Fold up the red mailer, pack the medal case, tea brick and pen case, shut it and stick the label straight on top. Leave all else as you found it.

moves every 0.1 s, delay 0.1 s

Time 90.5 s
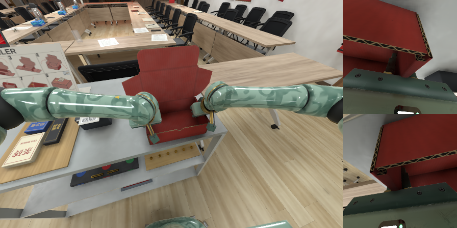C548 R536606345490590543403501476009e610545301 L478605332487590541403497476020e415540294 E492548

L497513503502499501497
L497513503503499501496
hold
L497513502502500501497
hold
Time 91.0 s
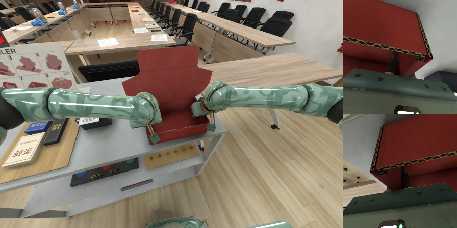C548 R536606345490590543403501476009e610545301 L478605332487590542403498475016e415540294 E492548

L496513502
hold
hold
R499501500503499501517 L496508502502500502513
R499492500 L496499502
R499471500 L497476503
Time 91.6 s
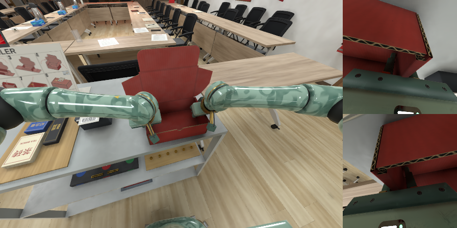C548 R536604344490590543403501476026e610544300 L477604331486590541403497475026e415539293 E492548

R500451500502499500500 L497453502
R503447499502493497500 L492440499
R506458499503485493505 L483445499
R509469502503479490500 L466462500
R512475502503476488510 L450480500
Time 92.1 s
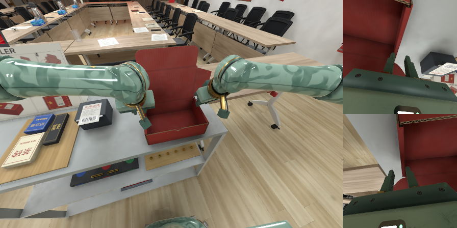C548 R538583345489589545410509458031e613534297 L469580332486589543403497475026e407523288 E492548

R517479502504475488500 L440492500497500499500
R520483502504474488509 L438498499495500498510
R523487503504474487500 L439501498493501498500
R524489503504474487509 L439501499492501498518
R525490503504475487500 L439501499492501498500
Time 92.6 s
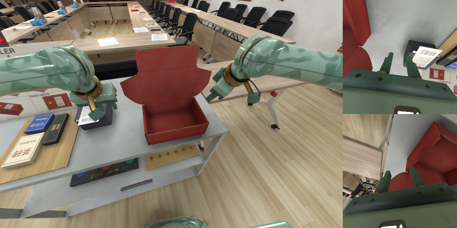C548 R549574346487588545442530424059e621532290 L438578332489593535403497477050e384527270 E492548

R525491503504475487510 L439501499493501498513
R525491502504474487500 L439501499493501498500
R525491502504474487500 L439500499493501498513
R526491503504474488500 L439500499493501499500
R526491503504475488500 L439501499493501499513
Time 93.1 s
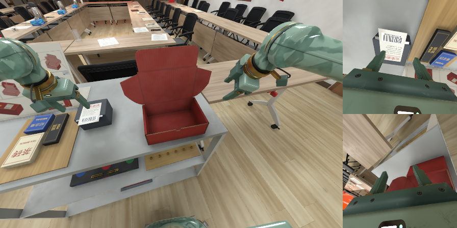C548 R562569348485588544490543410069e628533282 L406579332493597522402498479076e375531255 E492548

R525491503504475487500 L439500500493500499500
R525490502504476487500 L438500500493500499500
R526490503503483491500 L438500500493501499500
R524491502501492496500 L439500499493501499500
R515495501 L441503500494501499500
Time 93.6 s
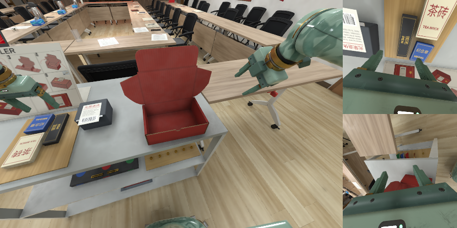C548 R575564349485589543528546416069e632533275 L373579332497600509402499481089e374532254 E492548

R506498501 L445508501494501499500
L457519500
L471528500498500501500
L485531500
L495528501
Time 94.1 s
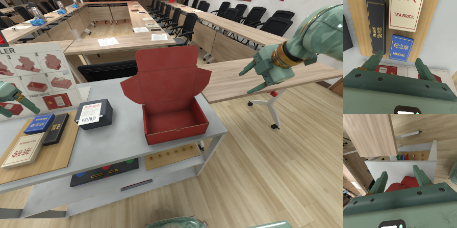C548 R576564350485589543528546416069e633533275 L354590331500600502402500482089e377537261 E492548

L499517501
L500506501
hold
hold
hold
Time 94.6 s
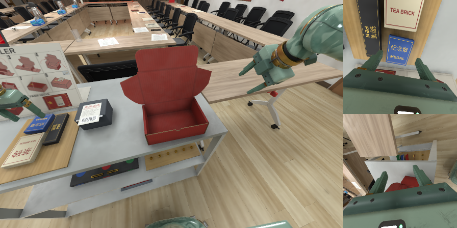C548 R576564350485589543528546416069e633533275 L354594332499600502402499482089e377539261 E492548

hold
R500499498 L501499499
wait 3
E502499
L500499499 E518494
E547486
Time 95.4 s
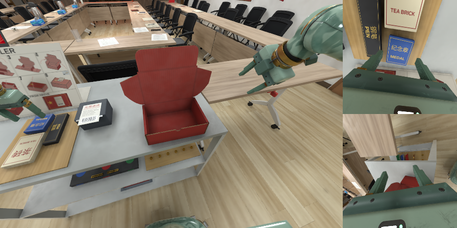C548 R577564349485589543527546415069e633533274 L354594332499600502402499482089e377539261 E493548

E581476
E604469
E609467
E592472
E560482
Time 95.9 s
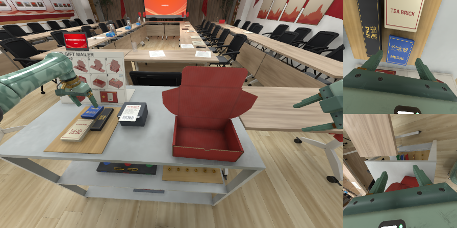C541 R619566306505589546489546412069e638535214 L410596384500600503403499525089e401541310 E518541

hold
hold
R500499499
hold
hold
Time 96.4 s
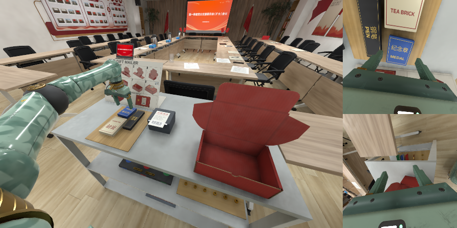C538 R629567287512589544476546414069e634536193 L434597396500600503408499540089e414542324 E526538

hold
L501514501498499500500
L502528502497499500500
L502531502
L500523501
L500512499500500500500
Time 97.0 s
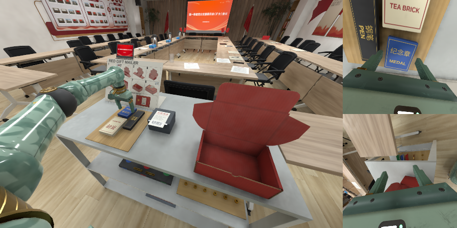C538 R629567286512589544476546414069e634536193 L435606397500600500408500539089e418545326 E526538

hold
hold
hold
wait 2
L500499500500500500479
L501499499
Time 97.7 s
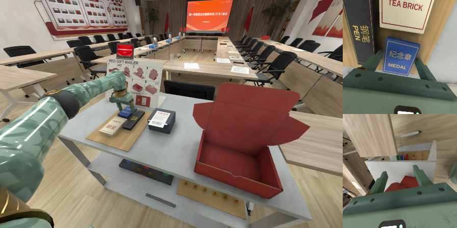C538 R629567287512589544476546414069e634536193 L435609397500600499408500539089e419547326 E526538

hold
hold
hold
L502475497
L507451492
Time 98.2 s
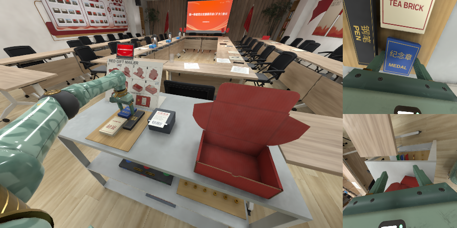C538 R629567286512589544476546414069e634536193 L435606396500600499408500539074e418546325 E526538

L517444482e484473495
L527453472499499500500
L537470464
L543483458
L546493455
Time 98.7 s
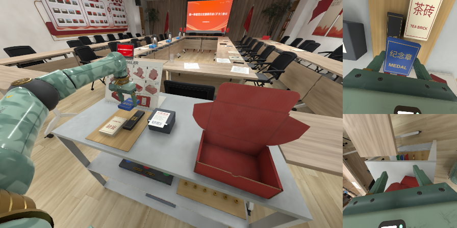C538 R629567287512589544476546414069e634536193 L448587385500600501408499538074e410537322 E526538

L546497455499499500500
L547499455
L547498455
L547498454
L547498455499499500500
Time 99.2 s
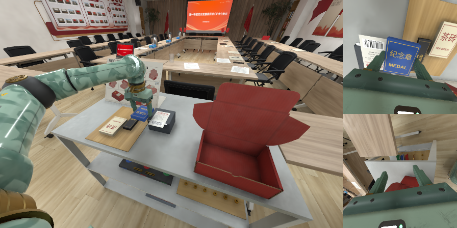C538 R629567287512589544476546414069e634536193 L474585360499600501407499537074e411534323 E526538

L548499456
L549499458
L551499461499499499500
L553499464
L555499467
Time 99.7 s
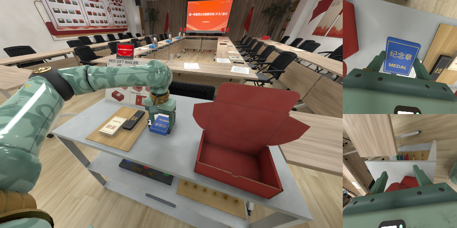C538 R629567287512589544476546414069e634536193 L500585340500600500406500535074e427530329 E526538

L556499470500500500500
L558500473500499500500
L558500475
L557500476
L554499477
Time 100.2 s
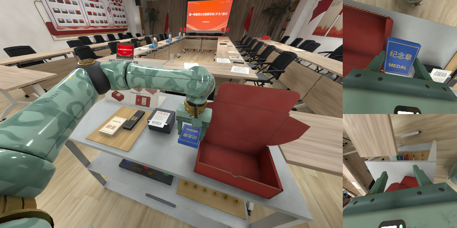C538 R629567287512589544476546414069e634536193 L529586326499600500406499534074e456527330 E526538

L548499480
L542499482500499499500
L534500485
L527500488
L515500493
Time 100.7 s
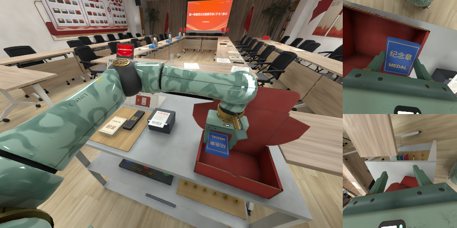C538 R629567287512589544476546414069e634536193 L549586317499600500406500534074e477526325 E526538

L505499497
hold
hold
L499514501501502500500
L499529502501503500500
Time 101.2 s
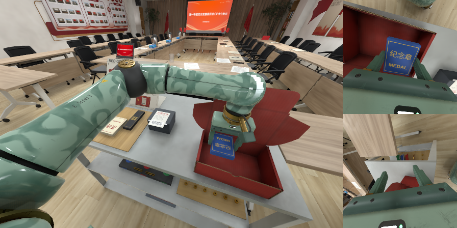C538 R629567287512589544476546414069e634536193 L551588317500600500406500535074e478527325 E526538

L499536501500502500500
L499534500
L499531499
L499527499
L500521500
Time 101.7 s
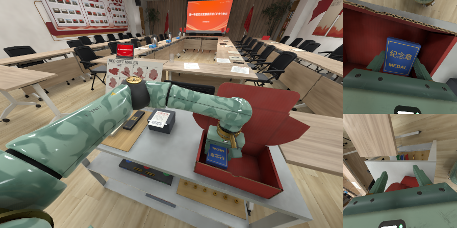C538 R629567287512589544476546414069e634536193 L550605317500600500407500536074e478539326 E526538

L500516500
L499508500
hold
hold
L500500499
L500501499500500500510
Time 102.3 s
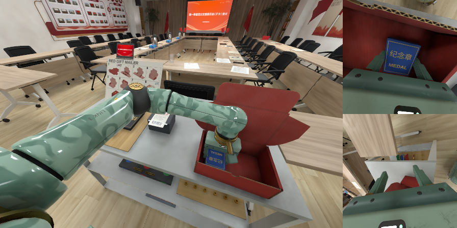C538 R629567287512589544476546414069e634536193 L550609317500600500407500536074e478541326 E526538

L500501499500500500508
L500500500
hold
L499494500
L499473500
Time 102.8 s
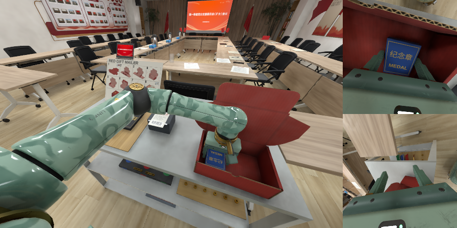C538 R629567287512589544476546414069e634536193 L550610317500600500407500536082e478541326 E526538

L498449500
L491438502
L480442505
L462460512e463476508
L447479517e449489511
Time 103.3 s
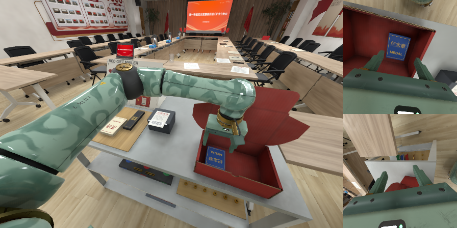C538 R629567287511589544476546414069e634536193 L545585319501600501407501536082e469525328 E526538

L438492520e440500511
L437497521499499501507
L437500521
L437500521500499501512
L436500521
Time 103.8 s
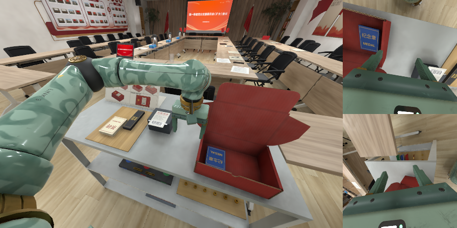C538 R629567287511589544476546414069e634536193 L514582330501600500406501535094e437526330 E526538

L436500521500499501505
L437500521
L437500521500499501500
L437500521
L437500521500499501500
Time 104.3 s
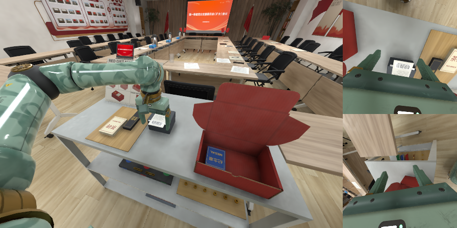C538 R629567287511589544476546414069e634536193 L482581342501600501406500534099e408530321 E526538

L437500521
L437500521500499500500
L437500521
L437501521500499501500
L439503521500499501500
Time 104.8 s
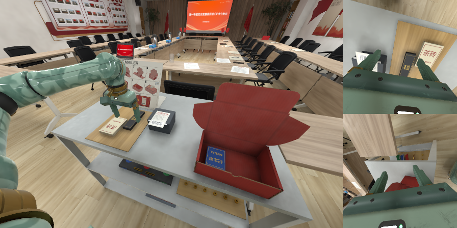C538 R629567287512589544476546414069e634536193 L450581353501600500406501533099e390535307 E526538

L442507520
L453518516500499501500
L466528512501499501500
L481532507
L491529503
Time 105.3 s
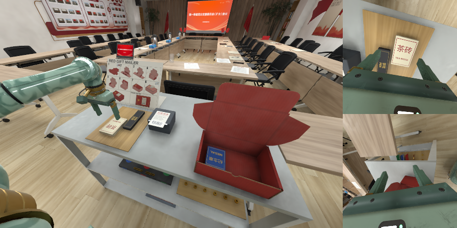C538 R629567287512589544476546414069e634536193 L427588361500600500405500532099e385538301 E526538

L496519500
hold
hold
hold
L499510503
